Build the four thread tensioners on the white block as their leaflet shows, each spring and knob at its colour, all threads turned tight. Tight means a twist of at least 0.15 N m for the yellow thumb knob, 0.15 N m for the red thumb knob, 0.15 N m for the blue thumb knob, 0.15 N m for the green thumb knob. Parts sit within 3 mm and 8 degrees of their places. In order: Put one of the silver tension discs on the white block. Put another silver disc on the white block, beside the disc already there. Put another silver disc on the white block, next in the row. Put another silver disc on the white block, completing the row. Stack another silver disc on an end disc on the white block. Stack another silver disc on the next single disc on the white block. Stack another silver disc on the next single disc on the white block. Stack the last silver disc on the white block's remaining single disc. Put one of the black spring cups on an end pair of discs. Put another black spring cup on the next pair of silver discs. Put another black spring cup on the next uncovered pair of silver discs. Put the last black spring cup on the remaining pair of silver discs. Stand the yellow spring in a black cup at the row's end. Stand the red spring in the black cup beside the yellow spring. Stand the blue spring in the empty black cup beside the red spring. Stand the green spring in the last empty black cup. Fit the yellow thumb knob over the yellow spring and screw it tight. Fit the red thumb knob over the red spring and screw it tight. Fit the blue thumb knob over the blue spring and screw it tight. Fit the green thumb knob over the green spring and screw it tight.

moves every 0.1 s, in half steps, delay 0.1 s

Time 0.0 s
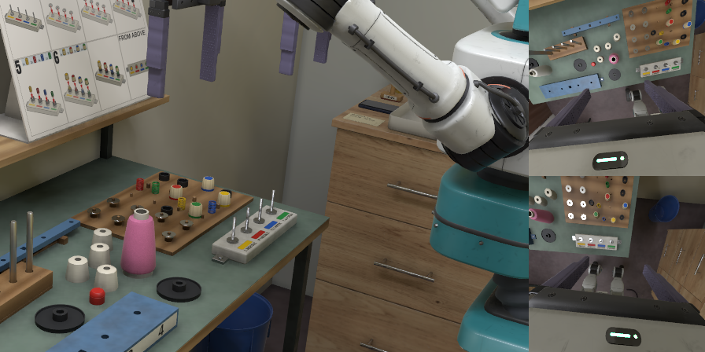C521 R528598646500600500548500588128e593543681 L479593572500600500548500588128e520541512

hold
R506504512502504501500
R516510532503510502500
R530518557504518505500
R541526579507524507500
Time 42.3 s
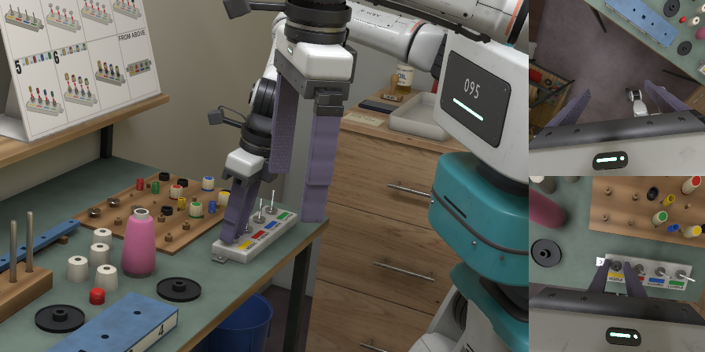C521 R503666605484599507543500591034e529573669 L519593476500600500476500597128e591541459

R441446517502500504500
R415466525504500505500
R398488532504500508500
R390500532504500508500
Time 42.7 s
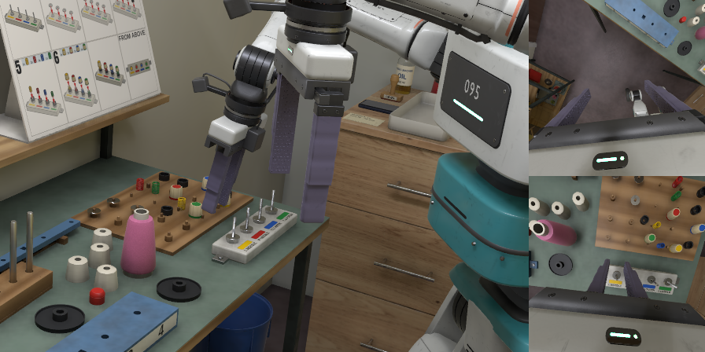C521 R491655608482598508542500591034e530568670 L519593476500600500476500597128e591541459

R389500530504500508503
R389500530503500510500
R390500532503500510500e482508467
R390500532505500511500e481508461
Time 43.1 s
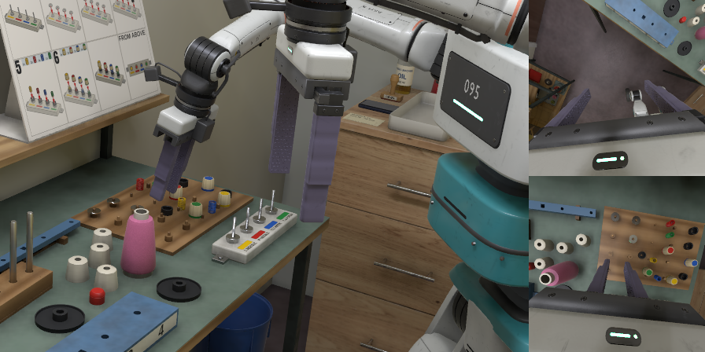C521 R467655616477597511543500590037e527571666 L519593476500600500476500597128e591541459

R392502530505500511500
R398518528503500510500
R414534524504500508500
R447546516503500507500
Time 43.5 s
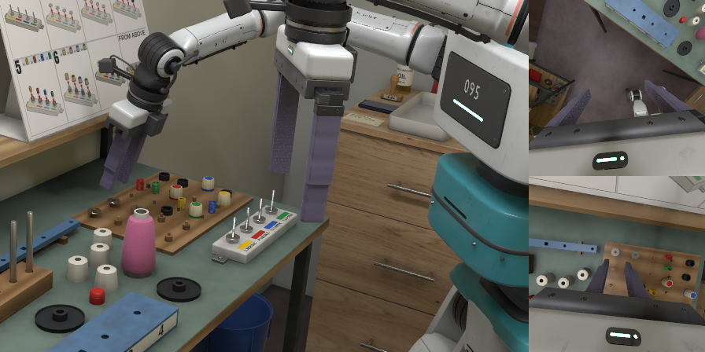C521 R445656622472595514543500590037e523575656 L519593476500600500476500597128e591541460

R478546504
R494528501
R498510499
hold
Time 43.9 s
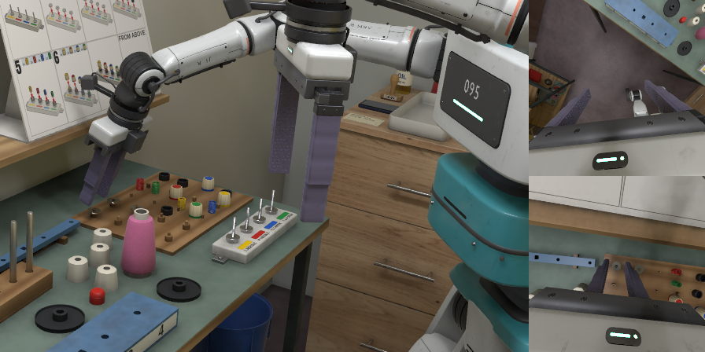C521 R437664624469594515543500590037e521581651 L519593476500600500476500597128e591541460

hold
hold
hold
hold
R502512501
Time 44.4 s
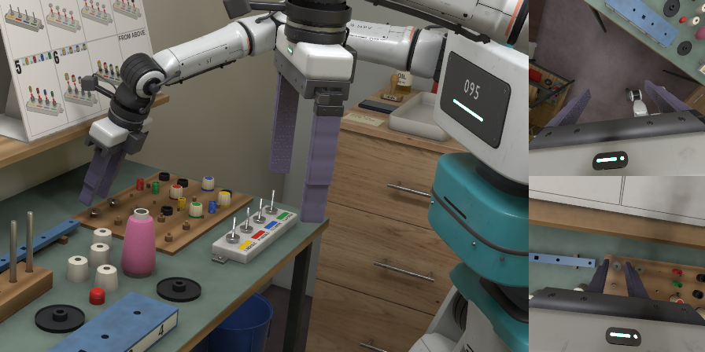C521 R437665624469594515543500590037e521581651 L519593476500600500476500597128e591541459

R502526501
R502532501
R500526500
R500514500
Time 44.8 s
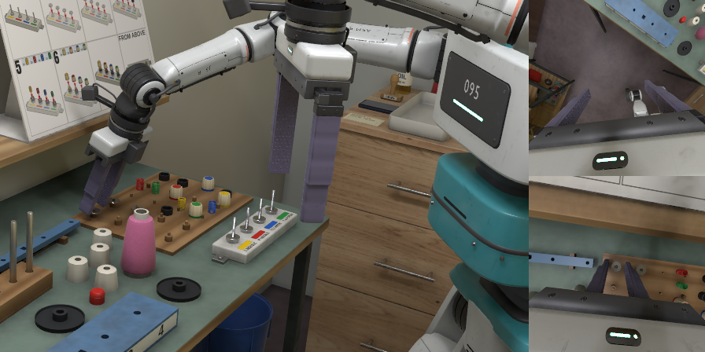C521 R438670624469594515543500590037e521584650 L519593476500600500476500597128e591541460

hold
hold
R501500498500500500463
hold
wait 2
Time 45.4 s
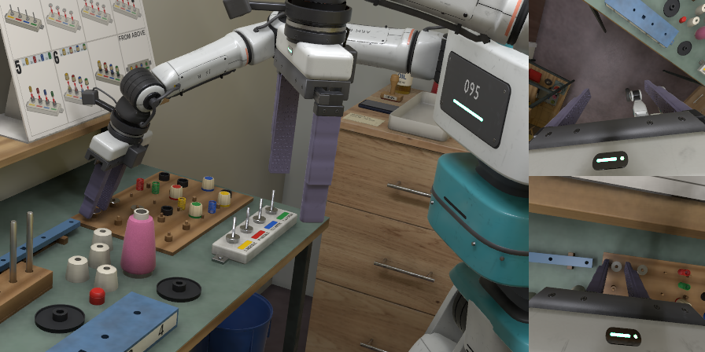C521 R438671624469594515543500590033e520584650 L519593476500600500476500597128e591541459

hold
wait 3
R500476500
R502452501
R507430500
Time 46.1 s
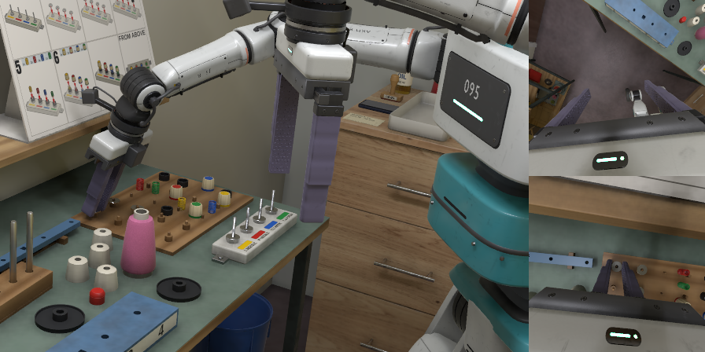C521 R438669624469594515543500590024e521583651 L519593476500600500476500597128e591541459

R521424498
R552444496
R582474493e526460556
R597492492
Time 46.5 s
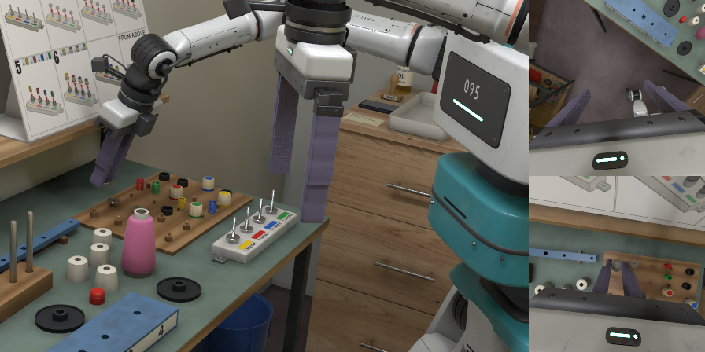C521 R446654624468594515543500590024e525572661 L519593476500600500476500597128e591541459

R603500491
R603502491
R600502491
R600502491
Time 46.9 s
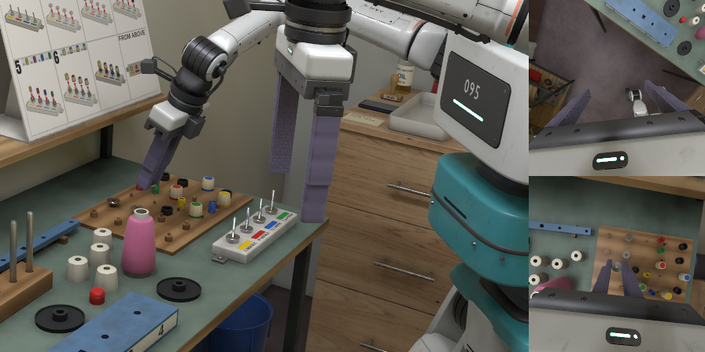C521 R465654622468594514543501590024e530569670 L519593476500600500476500597128e591541459

R602502492
R603502491e518492523
R601502490e514490518
R600502491e513494517
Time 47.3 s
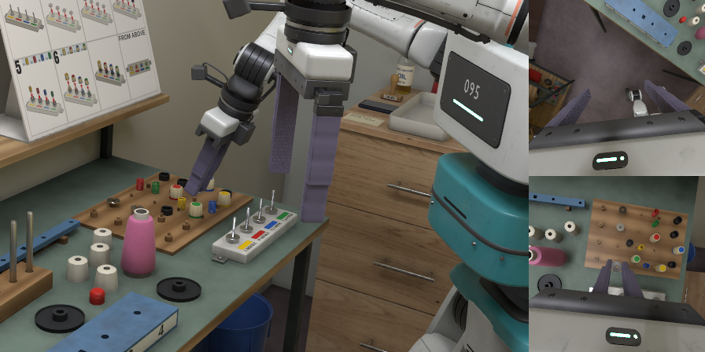C521 R487654620468594514543501590024e535568677 L519593476500600500476500597128e591541459

R594504494e509498511
R571510495
R542512496
R520510497
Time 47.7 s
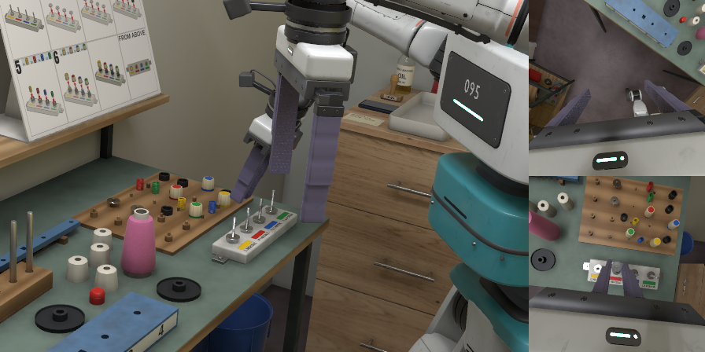C521 R506654618468594514543501590024e537568679 L519593476500600500476500597128e591541459

hold
hold
hold
hold
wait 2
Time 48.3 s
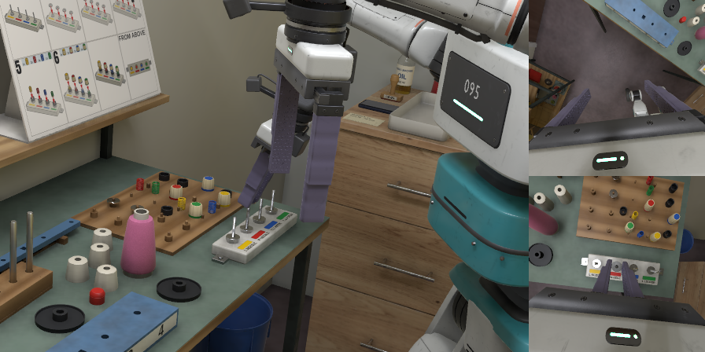C521 R509655618469594515543500590024e536568679 L519593476500600500476500597128e591541459

R501506498
R502514497
R501520498
R500522500
R500532500
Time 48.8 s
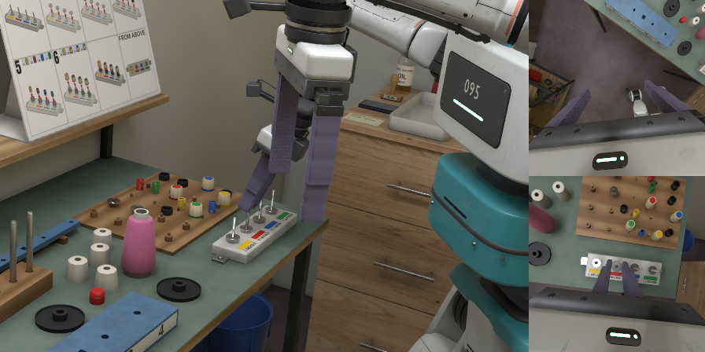C521 R509658617469594515543500590024e535569678 L519593476500600500476500597128e591541459

R500540500
R500538500
R500530500
R500518500
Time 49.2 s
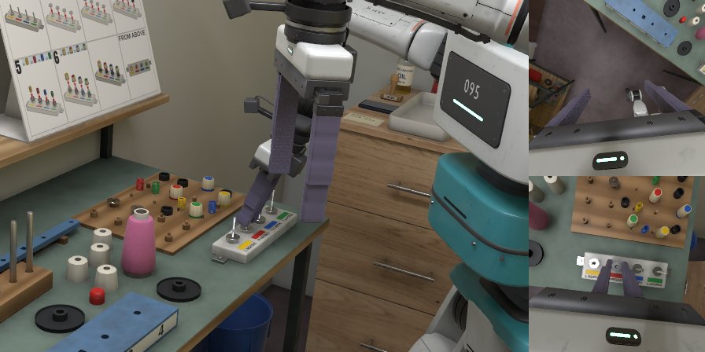C521 R509666617469594515543500590024e533573676 L519593476500600500476500597128e591541459

hold
hold
R500500500500498500510
hold
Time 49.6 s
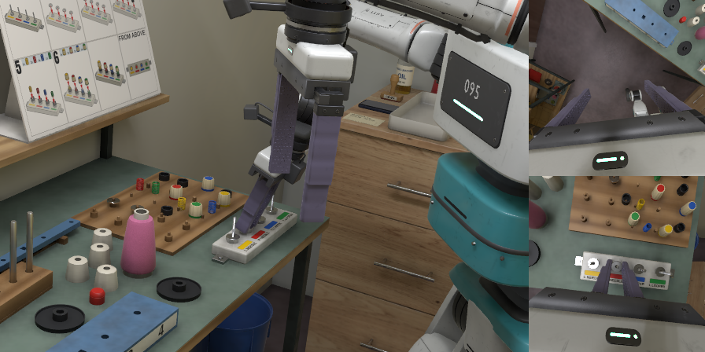C521 R509668617469594515542500591024e533574676 L519593476500600500476500597128e591541459

R500500500500500500500
hold
hold
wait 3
R500476500
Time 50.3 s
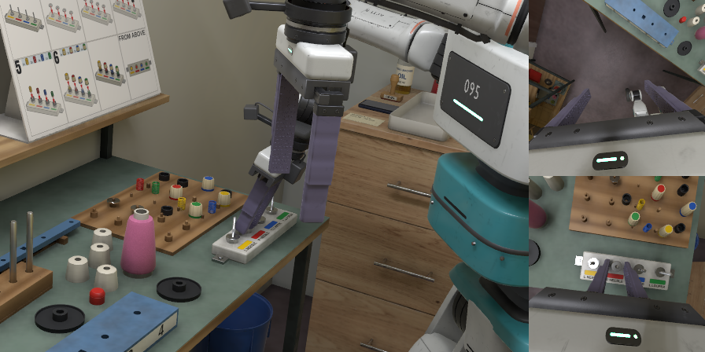C521 R509668617469594515542500591034e533574676 L519593476500600500476500597128e591541459

R497452500
R480440508e518468516
R458442514500500497500
R432462522
